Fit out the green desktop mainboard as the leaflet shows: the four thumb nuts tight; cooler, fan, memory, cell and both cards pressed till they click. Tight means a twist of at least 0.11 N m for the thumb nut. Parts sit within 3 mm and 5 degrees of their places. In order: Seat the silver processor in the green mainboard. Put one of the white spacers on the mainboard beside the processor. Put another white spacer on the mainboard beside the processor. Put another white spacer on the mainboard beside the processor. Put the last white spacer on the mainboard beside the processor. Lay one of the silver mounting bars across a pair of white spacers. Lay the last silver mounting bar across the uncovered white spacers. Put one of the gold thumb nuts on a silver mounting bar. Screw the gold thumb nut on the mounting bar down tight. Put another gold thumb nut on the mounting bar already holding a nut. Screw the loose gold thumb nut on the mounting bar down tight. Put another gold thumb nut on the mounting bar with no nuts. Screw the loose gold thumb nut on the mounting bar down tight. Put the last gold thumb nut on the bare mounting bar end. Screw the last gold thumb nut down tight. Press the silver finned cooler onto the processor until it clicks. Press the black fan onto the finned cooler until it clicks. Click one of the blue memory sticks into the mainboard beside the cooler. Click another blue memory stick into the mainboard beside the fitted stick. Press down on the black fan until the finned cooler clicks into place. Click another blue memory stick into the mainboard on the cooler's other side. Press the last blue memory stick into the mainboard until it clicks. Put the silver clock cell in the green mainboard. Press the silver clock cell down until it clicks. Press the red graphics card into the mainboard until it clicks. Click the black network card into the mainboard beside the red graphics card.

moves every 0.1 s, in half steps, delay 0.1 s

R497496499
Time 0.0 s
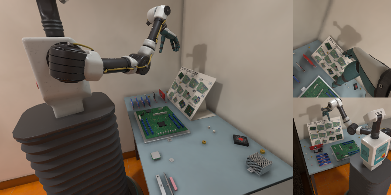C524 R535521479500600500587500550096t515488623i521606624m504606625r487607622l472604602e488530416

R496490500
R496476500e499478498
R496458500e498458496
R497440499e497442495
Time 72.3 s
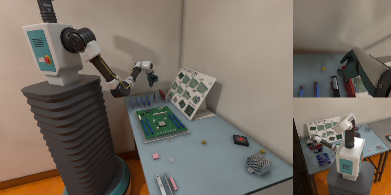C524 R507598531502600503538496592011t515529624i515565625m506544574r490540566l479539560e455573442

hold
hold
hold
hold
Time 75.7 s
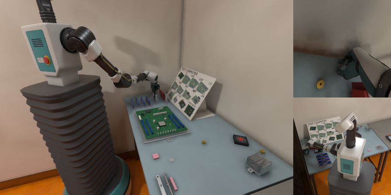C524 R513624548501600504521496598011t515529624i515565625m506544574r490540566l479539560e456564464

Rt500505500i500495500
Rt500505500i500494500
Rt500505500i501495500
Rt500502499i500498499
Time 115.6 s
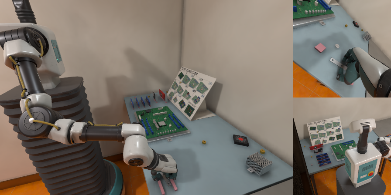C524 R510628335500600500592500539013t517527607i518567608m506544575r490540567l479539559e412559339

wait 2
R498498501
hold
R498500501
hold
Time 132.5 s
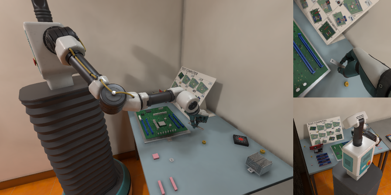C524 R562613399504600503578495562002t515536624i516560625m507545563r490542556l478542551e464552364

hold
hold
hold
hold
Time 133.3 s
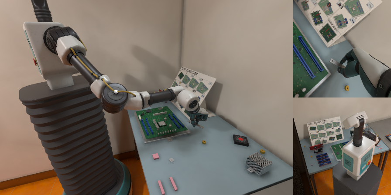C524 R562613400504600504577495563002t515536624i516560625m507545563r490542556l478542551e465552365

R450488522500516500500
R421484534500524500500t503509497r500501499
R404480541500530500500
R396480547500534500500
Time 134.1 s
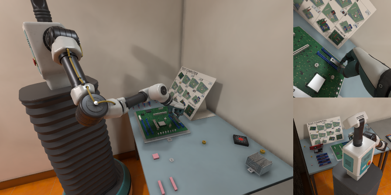C524 R534608412506600502593494536002t517536624i516560625m507545563r490543556l478542551e445558352

R463520520501516502500
R485518510
hold
hold
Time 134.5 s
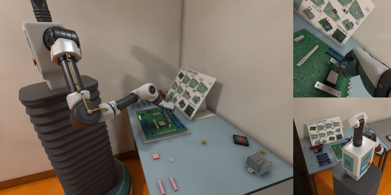C524 R525611416506600502597494524002t517536624i516560625m507545563r490543556l478542551e436566358

hold
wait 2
R501498502
R502500504
hold
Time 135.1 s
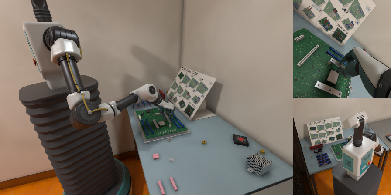C524 R525611416505600502597494524002t517536624i516560625m507545563r490543556l478542551e436566358

R499498503
hold
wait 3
Rt499509497
hold
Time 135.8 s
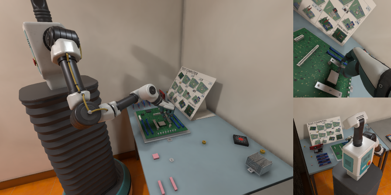C524 R526611416505600502597494524002t517536624i516560625m507545563r490543556l478542551e436566358

hold
R499500503
R499504503500496500500
R499508503
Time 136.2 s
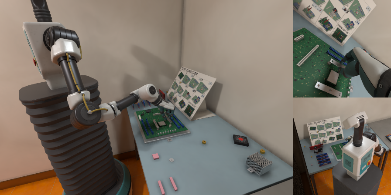C524 R526611416505600502597494524002t515536624i516560625m507545563r490543556l478542551e436566359

R500508500500494500500
R500508500
R501506502
Rt502509497
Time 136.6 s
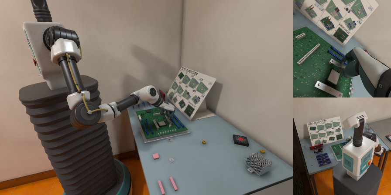C524 R526613416505600502596494528002t515536624i516560625m507545563r490543556l478542551e436566358

R497500504
hold
R496498500
R497498499
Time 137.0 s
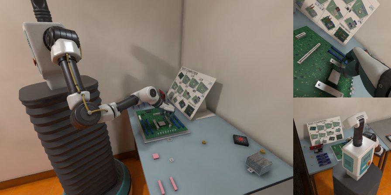C524 R526614416505600502596494528002t516536624i516560625m507545563r490543556l478542551e436567359

R500498500
R503500501
hold
R500500504
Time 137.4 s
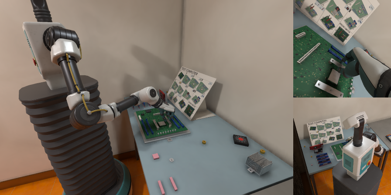C524 R526614416505600502596494528002t516536624i516560625m507545563r490543556l478542551e436566359

hold
R499500503
R498502501
R498502501
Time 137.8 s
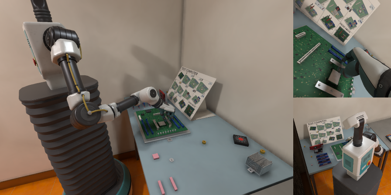C524 R526615416505600502596494528002t516536624i516560625m507545563r490543556l478542551e436567359

R498502501
R498502501
R499504503
R499502503
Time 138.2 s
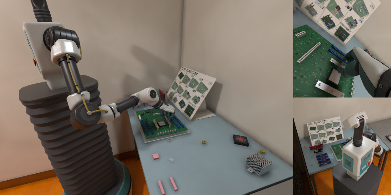C524 R526616416505600502596494528002t516536624i516560625m507545563r490543556l478542551e435567360

R499502503
hold
hold
hold
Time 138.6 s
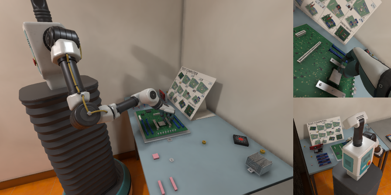C524 R526617416505600502596494527002t516536624i516560625m507545563r490543556l478542551e435568360

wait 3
Rt500504499i500495499
Rt500501500i500499500
Rt500498500i500502500
Rt500497500i500502500
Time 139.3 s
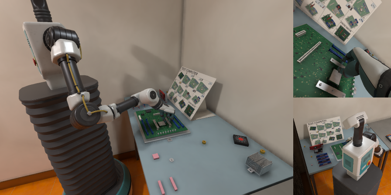C524 R526617416505600502596494528003t516536624i516561626m507545563r490543556l478542551e435568360

Rt500497500
hold
Rt500497501
Rt500496501i500499500
hold
Rt500495501
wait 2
R498492501t500494501
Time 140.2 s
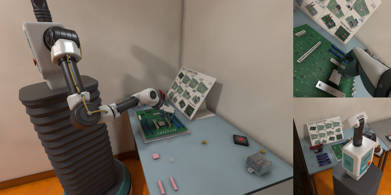C524 R526617416505600502596494528004t516534624i516563626m507545563r490543556l478542551e435568360

R498480501
R498468501
R498458501t500496500m500500501r500500501
R499462503t499500500i500501500m500501504r500499502l500499501
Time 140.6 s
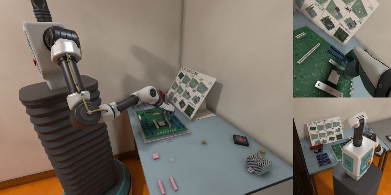C524 R526613416505600502596494527010t516529624i516562626m507545563r490543556l478542551e436566359

Ri499501500m500500505r500498506l501498505
R499492503i499501500m500497506r500499504l500498504
Rm500499506r500499506l501499506
Ri500501500m500500505r500499505
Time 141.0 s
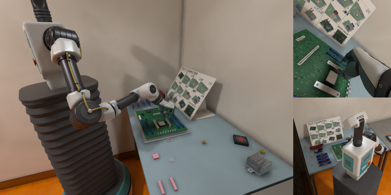C524 R526609416505600502596494527009t515529624i515564626m507543569r490541561l478540555e438564356

Rm500500501r500500501l500500501
Rt500496501i500507501m499499504l500500499
Rt499483502i501519502m499501519r500500499
Rt500469501i504531501m497527546r500500501l501500501
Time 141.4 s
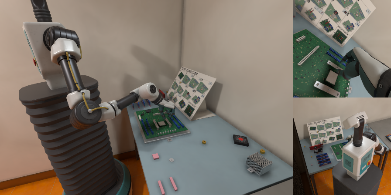C524 R526609416505600502596494528014t515527625i515568626m506543575r490541563l478539557e438564356

Rt500465498i506532498m498552547r500500502
Rt501475496i506522496m501554528r500500502l500500502
Ri505510497m503538507r500500502
Rm502518500l500500501
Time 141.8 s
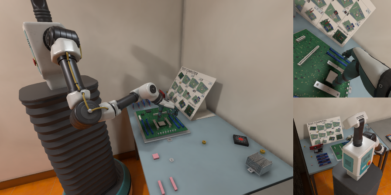C524 R526609416505600502596494528094t515490624i522603625m505595626r490540565l478539559e438564356

hold
hold
hold
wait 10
R511492490t500514502i500494500m500492500
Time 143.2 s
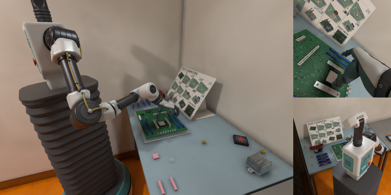C524 R526609416505600502596494528096t515488623i524602625m506606625r490540566l478539559e438564356

R525488477500502500500t500518502i500490500m500488500
R545490459500506500500t499516501i500490500m500489500
R558498446500508500500t499512500i500490500m500488500
R570502433498508501500t500512500i500489500m500488500
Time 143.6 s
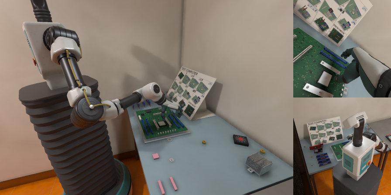C524 R531608411505600502597495525073t515506625i523592626m506594625r490540566l478539559e442560352

R576504428498510501500t500515500i500490500m500488500
R581506424498510501500t500512500i500490500m500488500
R581506424500510500500t500509500i500489500m500488500
R581506424500510500500t500507500i500488500m500488500
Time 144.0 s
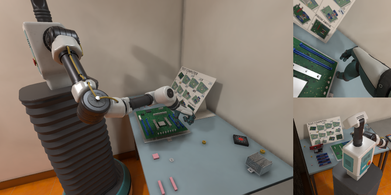C524 R547610396504600501598496519042t515521625i523578626m506578626r490540566l478539559e450552350

R579506424500510500500t500503500i500494500m500494500
R571508431498510501500t500503500i500494500m500494500
R560510440497508499500t500503499i500497499m500498499
R541518460497506499500t501508498i500494499m500496499r500500498l501500498
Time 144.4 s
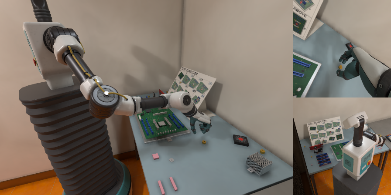C524 R562612381503600501599497513027t515526625i523568626m506568626r490540566l478539559e458550354

R522524481499504498500t500501500i500499500m500499500r500499500l501500500
R506518495r500500501
Rr500500501
Rt500498500l500500501
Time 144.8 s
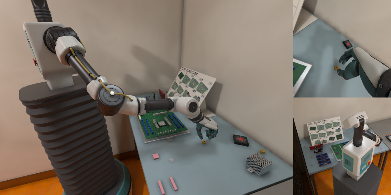C524 R566616377503600501599496511023t515529624i523566626m506567625r490540566l479539559e462552361

hold
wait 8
R496496500
hold
hold
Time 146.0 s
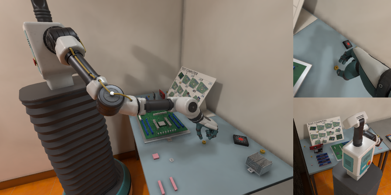C524 R566616377504600501599496511024t515527624i523566626m506567625r490540566l479539560e462553361

hold
R496510502
R495522503
R495532503
R496526502
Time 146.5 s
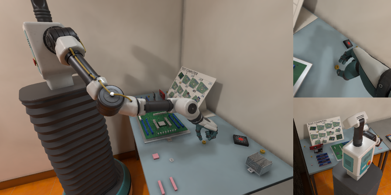C524 R566618377504600501599496511024t515527624i523566626m506567625r490540566l479539560e461554362

R496520502
R498512501
R498504501
hold
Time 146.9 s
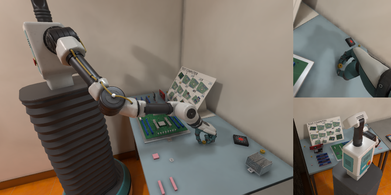C524 R566623377504600501599496511025t515527624i523566626m506567625r490540566l479539560e462556366

hold
Rt500505500i500494500m500495500
hold
Ri500494500m500495500
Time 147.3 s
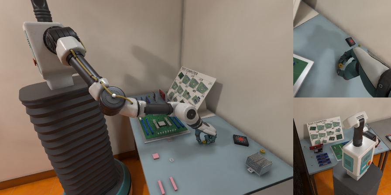C524 R566624377504600501599496511019t515529624i524563626m506564625r490540566l479539560e462556366

Rt500504500i500494500m500495500
Ri500494500m500495500
Rt500499500i500499499m500495500
Rt501503499i499496498m500499499
